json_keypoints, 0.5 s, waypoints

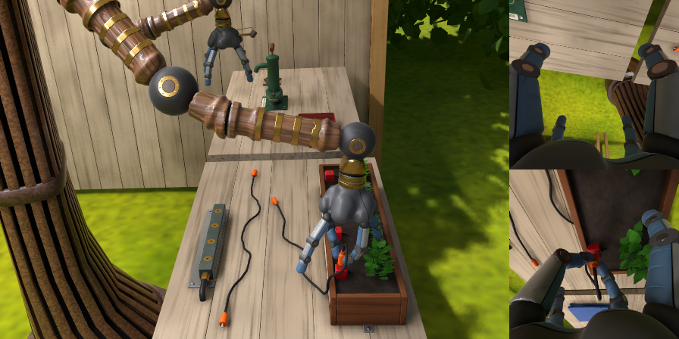R 615 -701 933, -14 -6 -99, 26 -97 3, 11, tips 0 -16 179, 115 0 177, 3 14 177, -116 0 177. L 611 367 1065, 0 0 -100, 57 -82 0, 195, tips 0 110 179, 110 0 179, 0 -110 179, -110 0 179. Base. Camera 161 -1708 1731, 22 86 -46, 96 -28 -6
{"right": {"points": [631.6, -693.0, 1051.3, 611.0, -685.6, 932.3, 619.0, -715.8, 933.1], "thumb": [0.0, -16.4, 178.5], "index": [115.3, 0.0, 176.9], "middle": [2.6, 14.5, 177.5], "ring": [-115.8, 0.0, 177.2]}, "left": {"points": [610.9, 366.6, 1184.8, 672.5, 278.5, 1064.6, 548.9, 454.9, 1065.0], "thumb": [0.0, 109.8, 178.8], "index": [109.8, 0.0, 178.8], "middle": [0.0, -109.8, 178.8], "ring": [-109.8, 0.0, 178.8]}, "base": [0.0, 0.0, 0.000]}

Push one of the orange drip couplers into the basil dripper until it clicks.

{"right": {"points": [635.3, -697.1, 1055.5, 616.1, -695.1, 936.6, 621.2, -714.5, 937.2], "thumb": [0.0, 4.1, 165.7], "index": [115.7, 0.0, 176.8], "middle": [-0.4, -12.1, 160.5], "ring": [-116.5, 0.0, 176.7]}, "left": {"points": [610.1, 366.1, 1185.7, 671.8, 278.1, 1065.5, 548.1, 454.5, 1065.9]}, "base": [-0.1, -0.1, 0.000]}
